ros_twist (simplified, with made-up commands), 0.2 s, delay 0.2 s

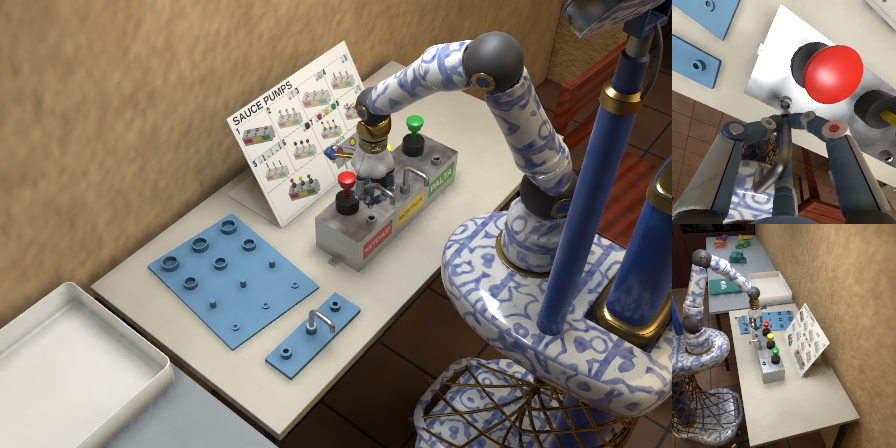R 412 100 979, 0 1 -100, 0 -100 -1, 6, tips 0 -9 146, 11 6 145, -9 5 146. Base. Camera -316 1070 2153, 45 -53 -72, -77 -64 -1

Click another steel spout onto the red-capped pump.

twist: {linear: {x: -0.005, y: 0.002, z: -0.092}, angular: {x: -0.15, y: 0.11, z: 0.18}}
gripper: {position: 0.000}
thumb: {thumb_x: 0.000, thumb_y: 0.000, thumb_z: 0.000}
index: {index_x: 0.000, index_y: 0.000, index_z: 0.000}
middle: {middle_x: 0.000, middle_y: 0.000, middle_z: 0.000}
cmd_vel: {linear: {x: 0.000, y: 0.000}, angular: {z: 0.00}}
